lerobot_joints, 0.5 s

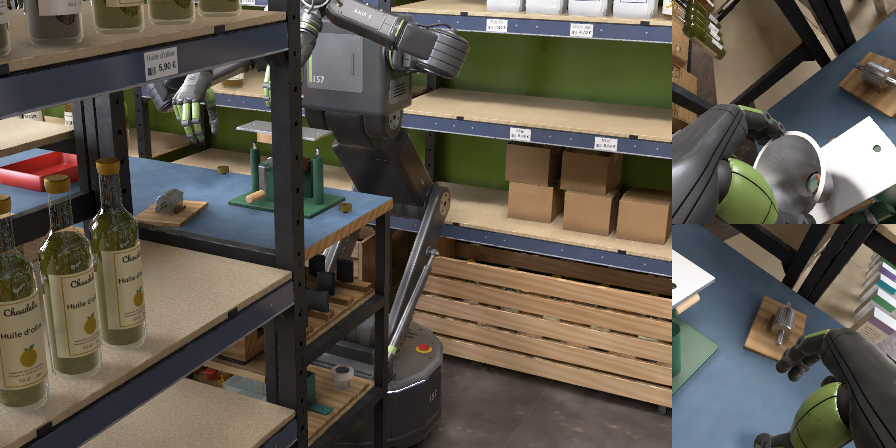R joints 63 34 -46 113 52 -93 53, 503 -101 132, -3 19 -98, 99 14 0, 60, tips 15 9 124, 24 84 125, 7 84 125, -9 40 66, -21 39 60. L joints 98 35 -71 105 67 -97 65, 511 119 230, 0 0 -100, -100 -1 0, 68, tips 15 -5 124, 24 -89 125, 7 -88 125, -10 -42 56, -22 -42 51. Torso joints 357. Base. Camera 2108 1171 607, -82 -48 -32, -50 86 -1
{"right_j1.pos": 63.0, "right_j2.pos": 34.2, "right_j3.pos": -45.8, "right_j4.pos": 112.8, "right_j5.pos": 52.4, "right_j6.pos": -93.1, "right_j7.pos": 53.4, "right_grip.pos": 63, "right_thumb_x.pos": 15.0, "right_thumb_y.pos": 9.0, "right_thumb_z.pos": 124.5, "right_index_x.pos": 23.9, "right_index_y.pos": 84.2, "right_index_z.pos": 125.1, "right_middle_x.pos": 6.6, "right_middle_y.pos": 84.0, "right_middle_z.pos": 125.1, "right_ring_x.pos": -9.5, "right_ring_y.pos": 39.9, "right_ring_z.pos": 65.7, "right_little_x.pos": -20.9, "right_little_y.pos": 39.4, "right_little_z.pos": 59.8, "left_j1.pos": 97.7, "left_j2.pos": 35.3, "left_j3.pos": -70.7, "left_j4.pos": 104.9, "left_j5.pos": 67.4, "left_j6.pos": -97.4, "left_j7.pos": 64.6, "left_grip.pos": 71, "left_thumb_x.pos": 15.4, "left_thumb_y.pos": -5.2, "left_thumb_z.pos": 124.3, "left_index_x.pos": 24.3, "left_index_y.pos": -89.5, "left_index_z.pos": 125.2, "left_middle_x.pos": 6.6, "left_middle_y.pos": -87.6, "left_middle_z.pos": 125.1, "left_ring_x.pos": -10.0, "left_ring_y.pos": -42.0, "left_ring_z.pos": 56.2, "left_little_x.pos": -21.9, "left_little_y.pos": -42.1, "left_little_z.pos": 51.0, "t1.pos": 356.6, "forward.pos": 0.0, "left.pos": 0.0, "turn_left.pos": 0.0}

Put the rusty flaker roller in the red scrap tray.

{"right_j1.pos": 69.0, "right_j2.pos": 25.3, "right_j3.pos": -50.0, "right_j4.pos": 109.4, "right_j5.pos": 48.8, "right_j6.pos": -99.6, "right_j7.pos": 58.6, "right_grip.pos": 63, "right_thumb_x.pos": 15.1, "right_thumb_y.pos": 9.6, "right_thumb_z.pos": 123.9, "right_index_x.pos": 23.9, "right_index_y.pos": 84.3, "right_index_z.pos": 125.0, "right_middle_x.pos": 6.5, "right_middle_y.pos": 84.0, "right_middle_z.pos": 125.1, "right_ring_x.pos": -9.5, "right_ring_y.pos": 39.9, "right_ring_z.pos": 65.7, "right_little_x.pos": -20.7, "right_little_y.pos": 39.4, "right_little_z.pos": 60.0, "left_j1.pos": 97.1, "left_j2.pos": 37.3, "left_j3.pos": -70.0, "left_j4.pos": 87.6, "left_j5.pos": 69.5, "left_j6.pos": -87.3, "left_j7.pos": 41.7, "left_grip.pos": 56, "left_thumb_x.pos": 17.9, "left_thumb_y.pos": -40.1, "left_thumb_z.pos": 119.4, "left_index_x.pos": 22.8, "left_index_y.pos": -71.7, "left_index_z.pos": 124.8, "left_middle_x.pos": 6.2, "left_middle_y.pos": -68.1, "left_middle_z.pos": 121.3, "left_ring_x.pos": -10.4, "left_ring_y.pos": -41.7, "left_ring_z.pos": 56.6, "left_little_x.pos": -21.6, "left_little_y.pos": -42.2, "left_little_z.pos": 50.7, "t1.pos": 357.6, "forward.pos": -0.2, "left.pos": 0.1, "turn_left.pos": 0.0}
